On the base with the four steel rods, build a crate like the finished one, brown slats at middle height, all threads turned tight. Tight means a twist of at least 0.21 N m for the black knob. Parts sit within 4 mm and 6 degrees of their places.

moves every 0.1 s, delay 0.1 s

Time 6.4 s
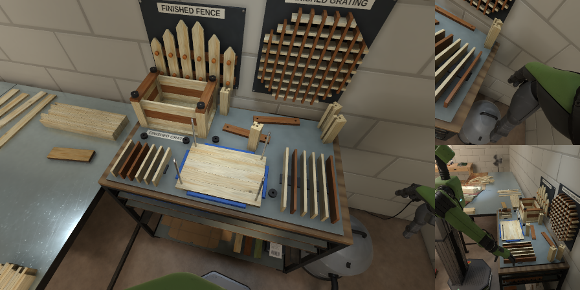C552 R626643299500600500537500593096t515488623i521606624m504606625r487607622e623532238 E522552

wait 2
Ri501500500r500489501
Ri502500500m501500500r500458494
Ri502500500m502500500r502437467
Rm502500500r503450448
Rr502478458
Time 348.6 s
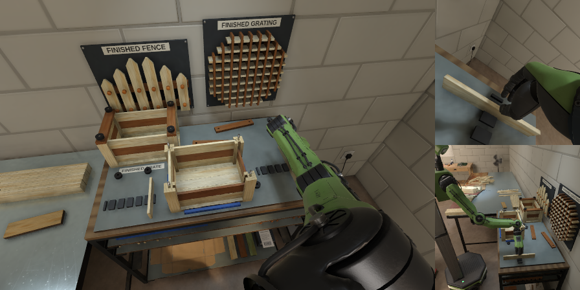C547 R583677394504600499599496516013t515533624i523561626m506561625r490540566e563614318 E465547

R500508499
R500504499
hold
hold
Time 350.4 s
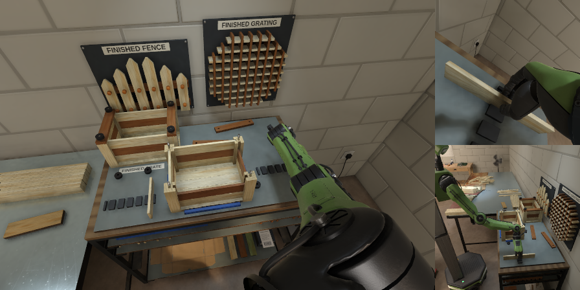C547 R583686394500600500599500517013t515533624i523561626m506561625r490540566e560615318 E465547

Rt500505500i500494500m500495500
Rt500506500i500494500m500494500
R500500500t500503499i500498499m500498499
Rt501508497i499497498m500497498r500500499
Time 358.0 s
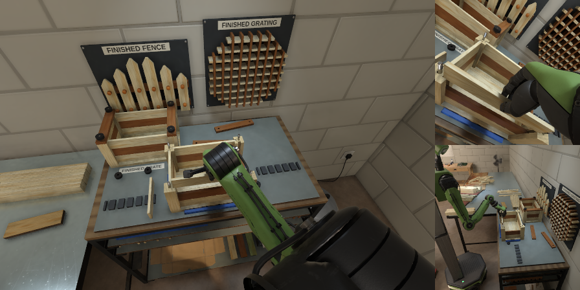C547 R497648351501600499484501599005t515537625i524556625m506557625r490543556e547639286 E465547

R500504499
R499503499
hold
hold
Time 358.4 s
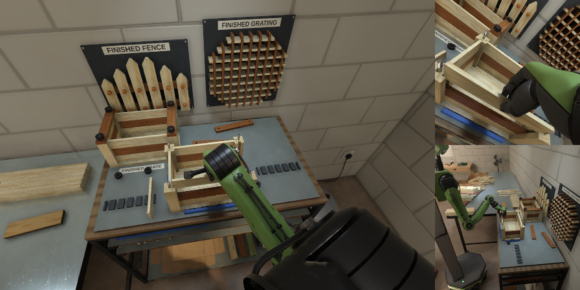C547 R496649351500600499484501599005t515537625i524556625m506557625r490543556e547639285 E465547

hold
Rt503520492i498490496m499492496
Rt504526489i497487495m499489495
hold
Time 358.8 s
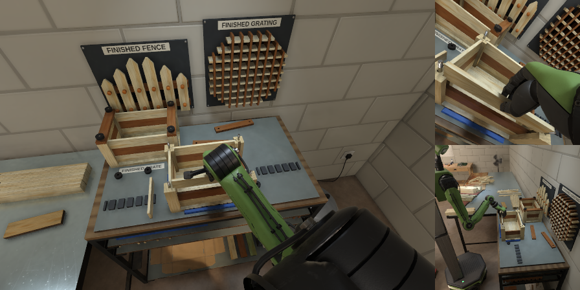C547 R496649351500600498484502599004t515537624i523556625m506557625r490543556e547639285 E465547

hold
R500502500i498486494m499488494
R500509500e500509500
R500517500e499518501
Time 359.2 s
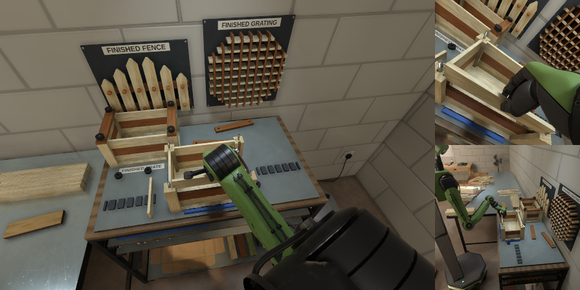C547 R496650351500600499484501599004t515537624i523556625m505556625r490543556e547639284 E465547

R500521500e499523501
R499519500e499521501
R499513500e499515501
hold
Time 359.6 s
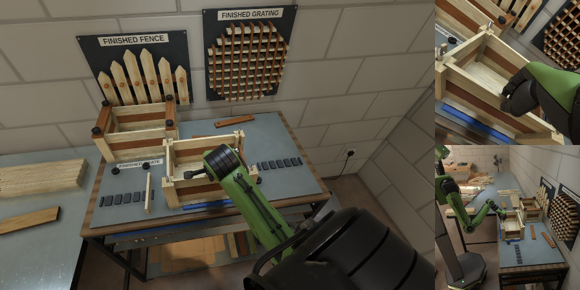C547 R496649351500600499484501599004t515537624i524556625m505556625r490543556e547639285 E465547

hold
R500501500
hold
hold
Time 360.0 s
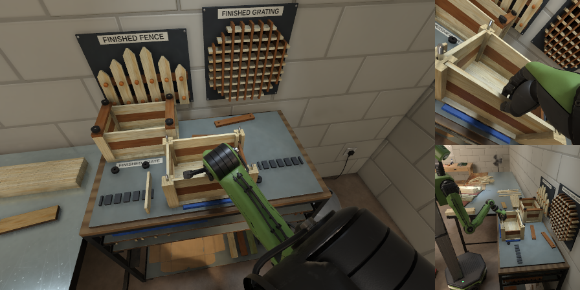C547 R496649351500600499484501599004t515537624i524556625m505556625r490543556e547639285 E465547

Rt502517494i498491497m500493497
Rt501504499i500498499m500498499
Rt500499500i500501500m500501500
Rt500498500i500502500m500502500
Rt500497500i500503500m500503500
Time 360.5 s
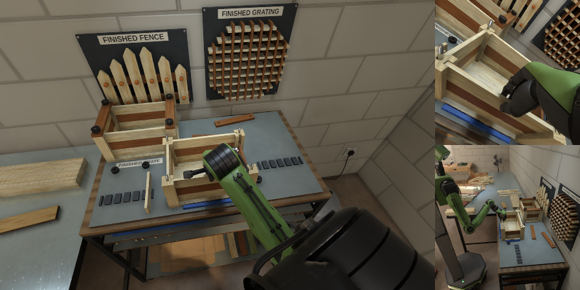C547 R496649351500600499484501599007t515535625i524557626m505558625r490543556e547639285 E465547

Rt500495500i500505500m500505500r500500501
Rt500493500i500507500m501507500r500499505
Rr500497506
Rt500497500r500498507
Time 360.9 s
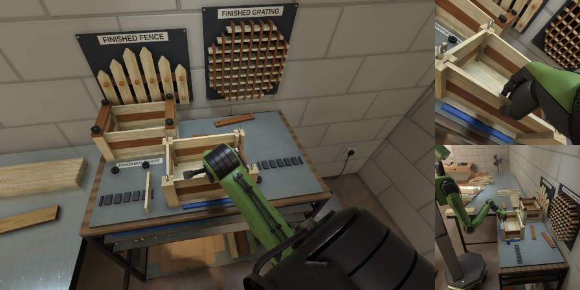C547 R496649351500600498484502599021t515528625i524564625m506565625r490541560e547639285 E465547

Rr500499505
R500499500
R500495500r500500502
R500491500
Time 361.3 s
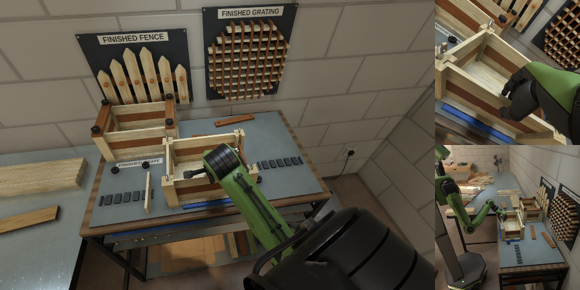C547 R496648351500600499484501599023t515527625i524565626m506566625r490540565e546639285 E465547

R500489500
R500486500500500500500t500503500i500498500m501498500
R500480500500501500500t501509498i499496499m500496499r500500499
R502476501500504500500t500504500i500496500m500496500r500500501
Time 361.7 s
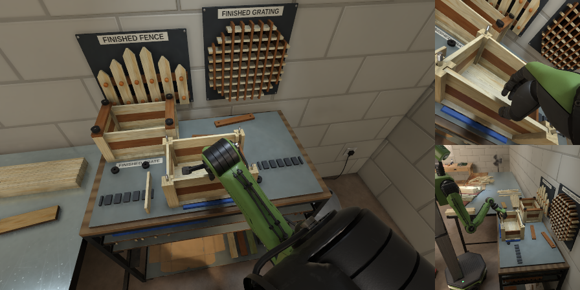C547 R496642351501600499485501599018t515531624i524564625m506564625r490540566e544638289 E465547

R506477503500509502500t501509498i499496499m500496499r500500499
R510483504500513504500t500498500i500501500m500500501r501500500
R513491505500515505500t500498500i500501500m500500501r500500501
R514498505500516505500i501501501m500501500r500500501
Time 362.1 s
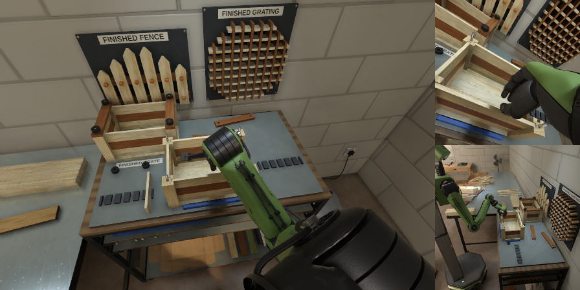C547 R500635352496600500502500600013t515533624i523562625m506562626r490540566e546636295 E465547

R514501506500516505500
R514501506501517505500i500499500
R514501506501517506500
R514500506502516506500
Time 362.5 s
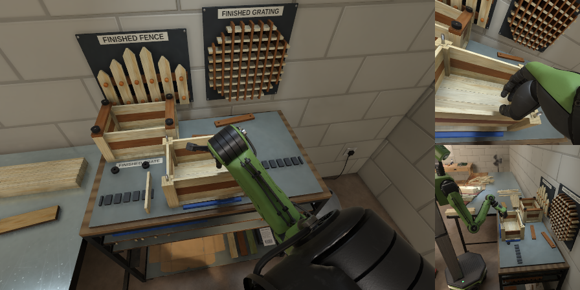C547 R505635355488599503527501596014t515532624i524561625m506562625r490540566e552634296 E465547

R514499506502516505500
R514499506502516505500
R512499506503514505500
R511499505503512504500
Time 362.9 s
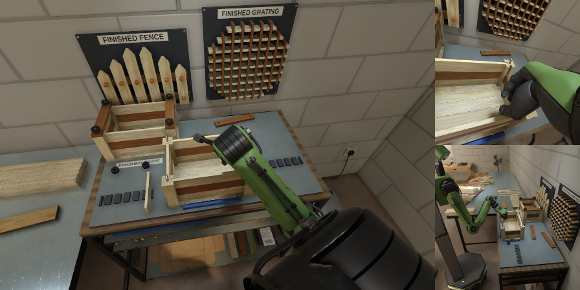C547 R511635358481598510548501588014t515532624i524561625m506562625r490540566e558632297 E465547

R508499503502509503500
R505499502501506502500
hold
R501500501
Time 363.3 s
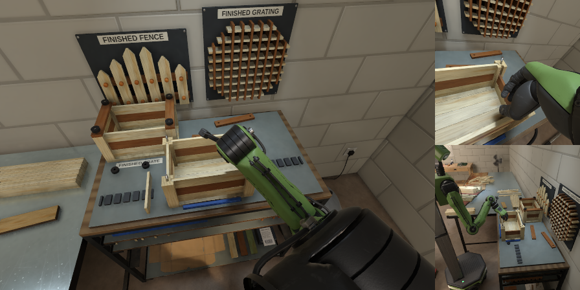C547 R513634359479597513556501583014t515532624i524561625m506562625r490540566e560631298 E465547

hold
hold
R500499499
R500493499e500493500
R500484500e500484500
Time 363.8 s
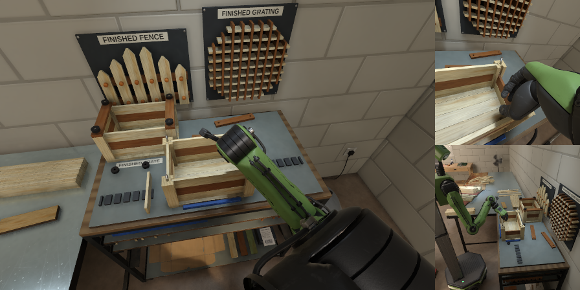C547 R513634359479597513556501583014t515532624i524561625m506562625r490540566e560630298 E465547

R500478500e500478500
R500476500e499477501
R500476500e500478501
R500481500e501480498
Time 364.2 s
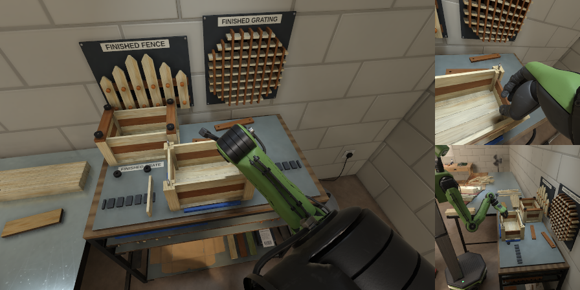C547 R513634359479597513556501583014t515532624i524561625m506562625r490540566e560629298 E465547

R500490500e501488498
hold
hold
hold
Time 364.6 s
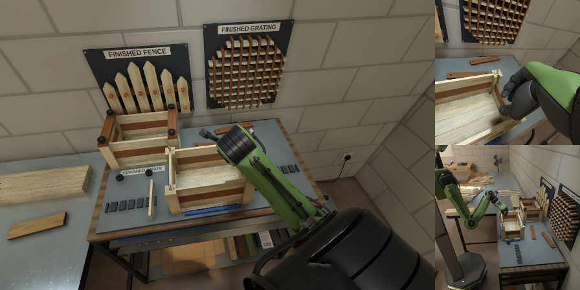C547 R513635359479597513556501583014t515532624i524561625m506562625r490540566e560631298 E465547

hold
hold
B500500504
B500500511
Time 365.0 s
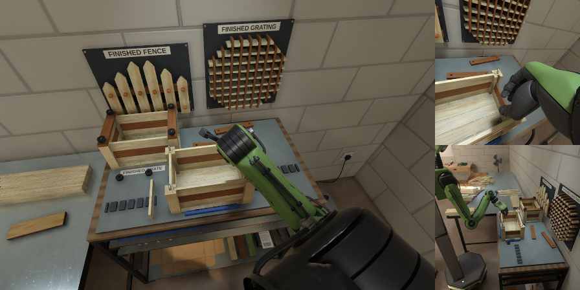C547 R513634359479597513556501583014t515532624i524561625m506562625r490540566e560631298 E465547

B500500522
R499500500 B500500533
B500500544
B500500552
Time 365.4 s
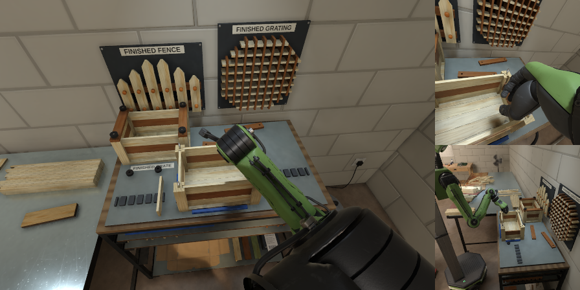C547 R513634359479597513556501583014t515532624i524561625m506562625r490540566e561631297 E465547

R499500500 B500500560
B500500566
B500500572
B500500576
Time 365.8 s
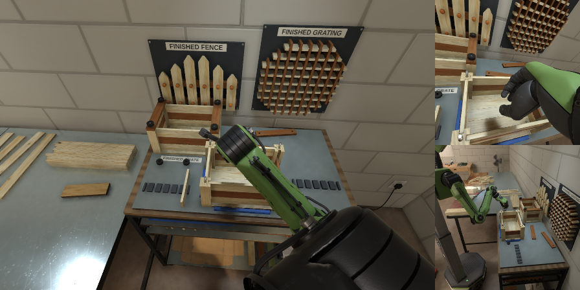C547 R513635359479597513556501583014t515532624i524561625m506562625r490540566e560631298 E465547

B500500579
B500500580
B500500581
B500500580
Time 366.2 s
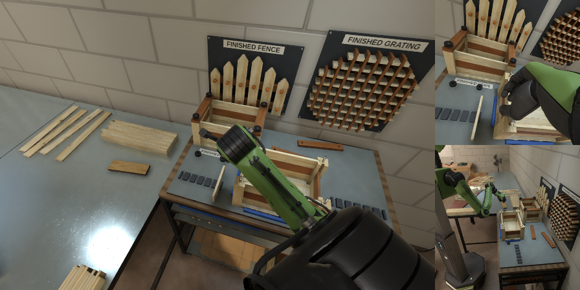C547 R513635359479597513556501583014t515532624i524561625m506562625r490540566e562631296 E465547

B500500578
B500500573
B500500566
B500500560
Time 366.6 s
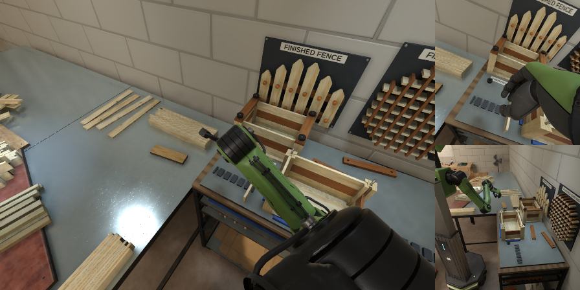C547 R513635359479597513556501583014t515532624i524561625m506562625r490540566e560631298 E465547

B500500553
B500500543
B500500534
B500500524
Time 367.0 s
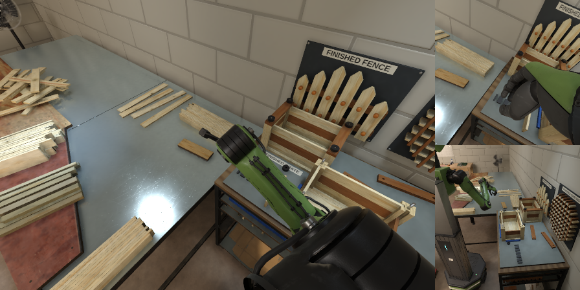C547 R513634359479597513556501583014t515532624i524561625m506562625r490540566e560631298 E465547

B500500513
R501500499
hold
hold
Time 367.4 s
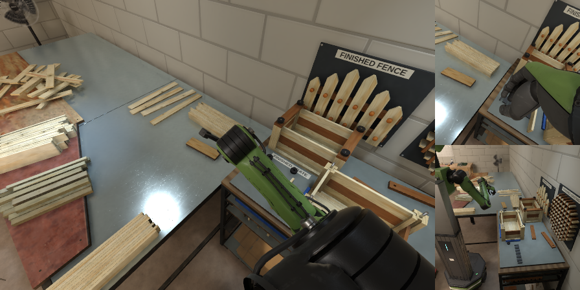C547 R513635359479597513556501583014t515532624i524561625m506562625r490540566e560631298 E465547

hold
hold
R502503501499503501500
R505507503499507502500
R509511505498510502500
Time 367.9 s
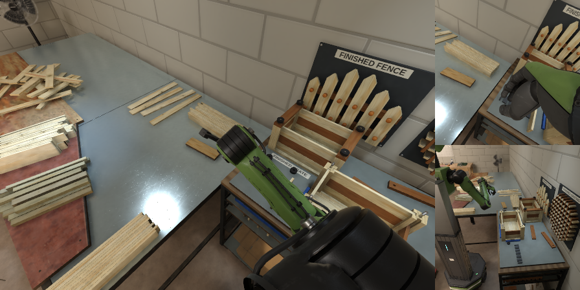C547 R514635359479597513557501582014t515532624i524561625m506562625r490540566e560631298 E465547

R511514506498513503500
R514516507498516503500
R516518507498518503500
R518518507499519503500
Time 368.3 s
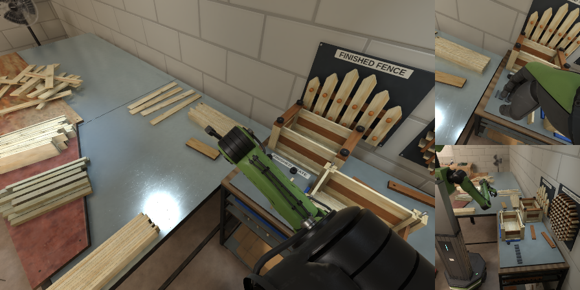C547 R519642362477596515574507567014t515532624i524561625m506562625r490540566e562630297 E465547

R518518506500519503500
R519517506500518502500
R520517505500518501500
R521517504500519501500
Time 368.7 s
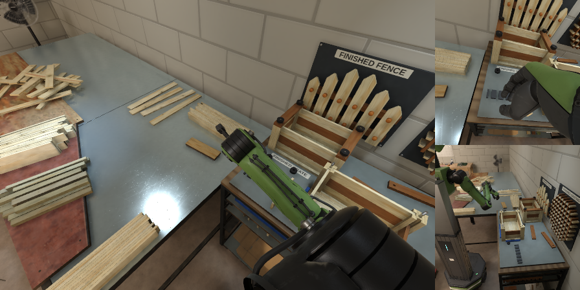C547 R527649365478595521589511544014t515532624i524561625m506562625r490540566e565629297 E465547

R521517503501519501500
R522516503502519500500
R523515502502518500500
R523515501502518499500
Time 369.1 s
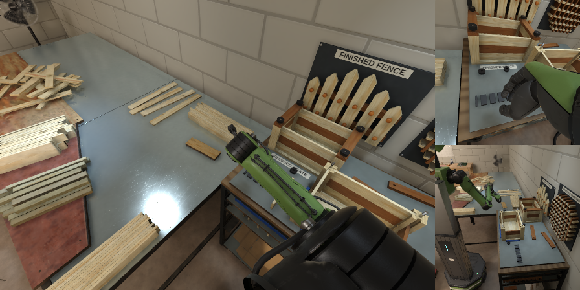C547 R535656367483595527597511521014t515532624i524561625m506562625r490540566e567629296 E465547

R524515501502519499500
R525514500503519498500
R525513499504518498500
R526512498504518497500
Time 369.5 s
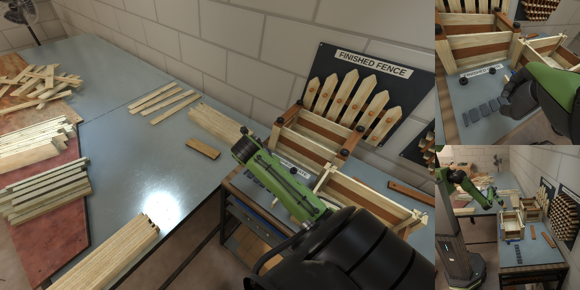C547 R547663367494594534599509491014t515532624i524561625m506562625r490540566e569627296 E465547

R526512498504518497500
R526512497504518497500
R526511496505518496500
R527511495504518496500
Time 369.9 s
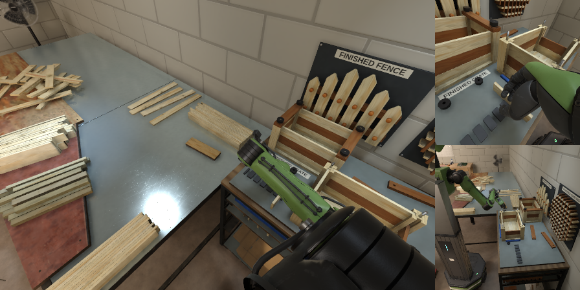C547 R558669366508591540594507465014t515532624i524561625m506562625r490540566e571626296 E465547

R526513496503518496500
R523516496501517496500
R519518497499516497500
R511518498496513498500
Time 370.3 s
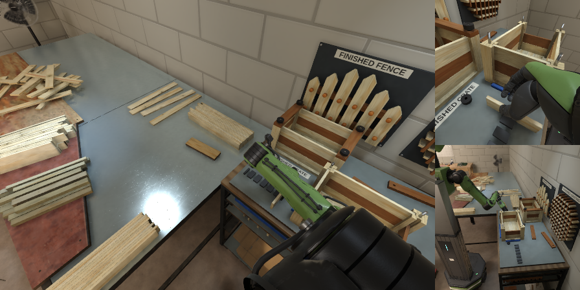C547 R568674365523589540583503445014t515532624i524561625m506562625r490540566e571626297 E465547

R505517498495509500500
R501513499496505500500
R500509499498503501500
R500507500499501501500
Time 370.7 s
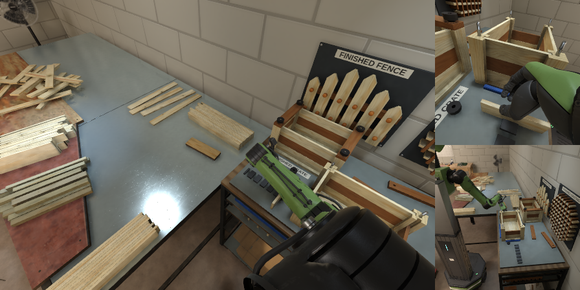C547 R572681364529591530574499433014t515532624i524561625m506562625r490540566e565627300 E465547

R500506500499501501500
R499503500
R499501500
hold
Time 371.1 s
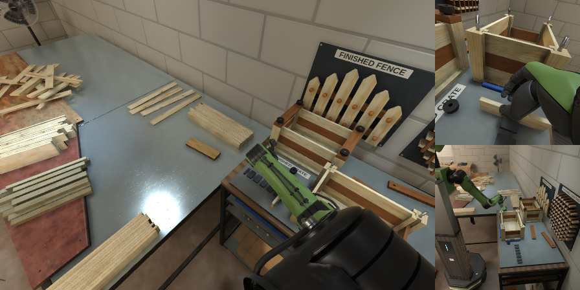C547 R572684364529591529573498432014t515532624i524561625m506562625r490540566e564627301 E465547

hold
R499503499
R499506499499499501500
R499508499
R499509500500499501500
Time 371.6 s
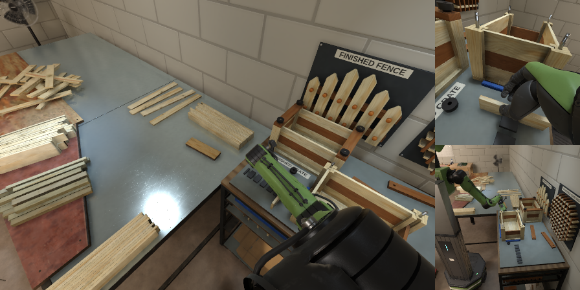C547 R572685364528592528574499432014t515532624i524561625m506562625r490540566e563628300 E465547

R500509500500500501500
R500508500500500501500
R500508500
R500507500500500501500
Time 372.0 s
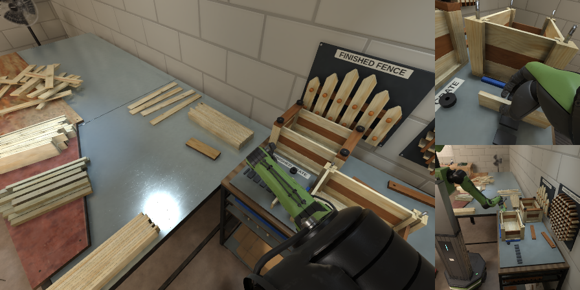C547 R571689364526592528574500433014t515532624i524561625m506562625r490540566e562628300 E465547

R500504500
hold
hold
Rt500503500i500496500m500496500
Rt500504500i500495500
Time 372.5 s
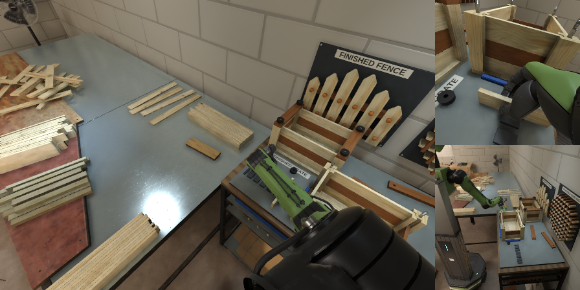C547 R572691364526593528574500433014t515532624i524561625m506562625r490540566e561629300 E465547

Ri500495500m500496500
Rt500503500i500495500m500496500
Rt500499500i500500499m500495500
Rt499500500i500499500m501500500
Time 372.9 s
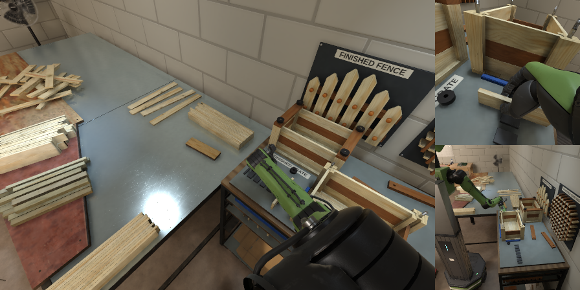C547 R572691364525593528574500433007t515535624i524557626m506557625r490540566e561629300 E465547

Rt500506498i499497499m500499499r500500499
Rt501512497i499494499m500498498r500500497
Rt502513496i499493498m499495498
Rr500500497
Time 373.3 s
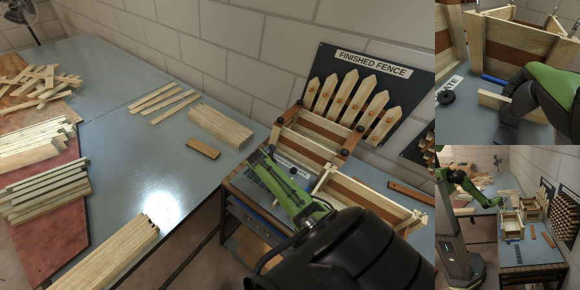C547 R571691364525593528574500433006t515535624i524556626m507557625r490540565e561629300 E465547

Ri498493497m499494497r500500497
Rr500500497
Rr500500497
hold
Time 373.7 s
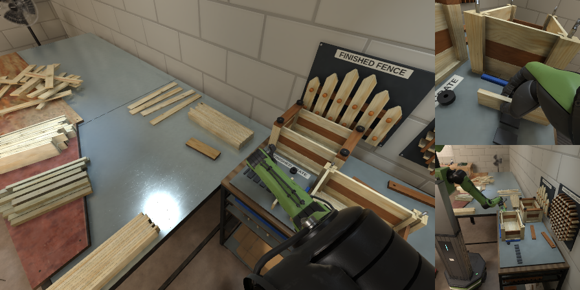C547 R572691364525593528574500433005t515536624i524555625m506556625r490540561e561629300 E465547

R499498500t501512496m500495498r500501497
R499495499
R500493499501500499500
R500491500r500501498
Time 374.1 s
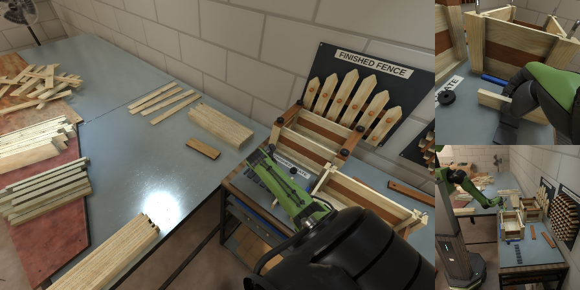C547 R571689363526592528574500433005t515536624i524555625m506556625r490541558e562628300 E465547

R500486500501499499500
R500479501502498498500
R499471504503493498500
R499465508503488498500
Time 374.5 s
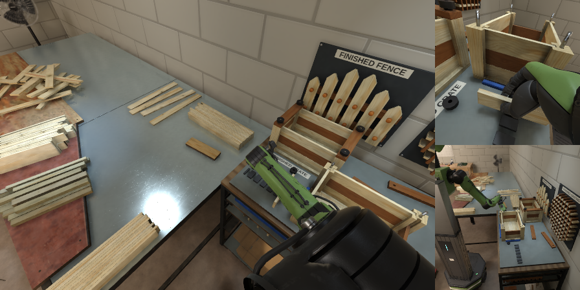C547 R571682364527591532576500435005t515536624i524555625m506556625r490542556e566627299 E465547

R499464512503485499500
R497465515502483499500
R495467514500482498500
R494467512500481497500
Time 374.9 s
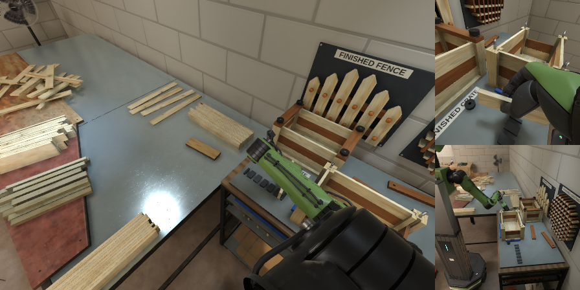C547 R570667370521589540589500454005t515536624i524555625m506556625r490542556e574623299 E465547

R493468510500482497500
R492469508500482497500
R491473505500483496500
R491476503500485496500
